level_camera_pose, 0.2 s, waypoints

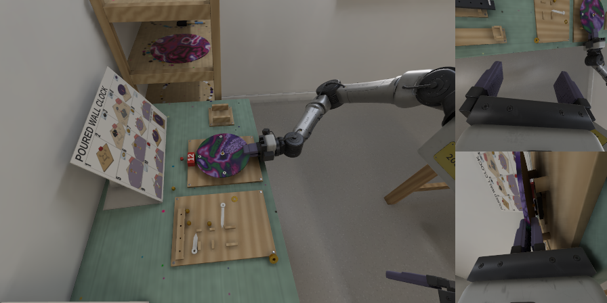R 74 620 493, -99 10 -9, 10 99 1, 6. L 257 385 0, -50 81 31, 19 -25 95, 94. Base. Camera 659, 0 79 62, 100 -1 0
R519655373401510491510599501006 L564596250450581531519475595094 B500500500

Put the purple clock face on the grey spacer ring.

R518655373401510491510599501042
